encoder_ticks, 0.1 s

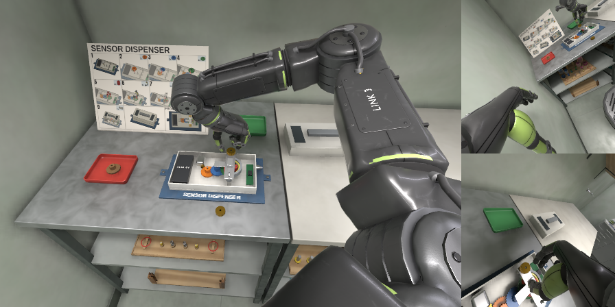R joints 106 43 -117 99 83 -105 153, 464 -319 907, 1 1 -100, -19 -98 -1, 31, tips 15 24 124, 23 70 125, 6 69 125, -10 40 66, -21 39 59. L joints -18 69 70 122 106 -107 -8, 268 415 1075, 0 0 -100, -85 53 0, 96, tips 15 12 123, 21 -106 124, 4 -106 125, -13 -107 122, -28 -104 102. Torso joints 373. Base. Head -36 45. Camera 87 -46 1344, 57 -41 -71, -59 -81 0
3255,2539,711,3171,2991,858,3790,31,15,24,124,23,70,125,6,69,125,-10,40,66,-21,39,59,1842,2829,2843,3436,3256,836,1962,96,15,12,123,21,-106,124,4,-106,125,-13,-107,122,-28,-104,102,373,0,0,2048,1639,2562

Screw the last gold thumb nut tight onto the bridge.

3291,2576,683,3303,2903,913,3680,31,15,24,124,23,70,126,6,69,125,-10,40,66,-21,39,59,1842,2827,2843,3437,3254,836,1961,96,15,12,123,21,-106,124,4,-106,125,-13,-107,122,-28,-104,102,374,0,0,2048,1640,2561
